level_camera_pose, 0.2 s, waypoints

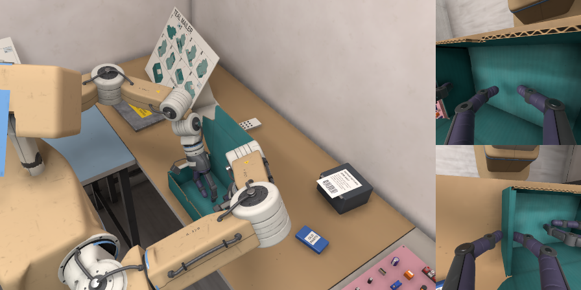R 70 954 721, -12 97 19, -53 -22 82, 13, tips 0 -17 144, 0 12 143. L -1 991 829, 28 88 -37, -51 47 72, 31, tips 0 23 145, 0 -25 147. Base. Camera 1019, 2 68 73, 100 -3 0
R517739430488597519447478582013t500500500i500500500 L500748457528588463449547572031t500500500i500500500 B500500500

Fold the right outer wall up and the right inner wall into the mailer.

R518731430475590537451455575025t500497502i500509505 L500750457528588462449547572050t500518504
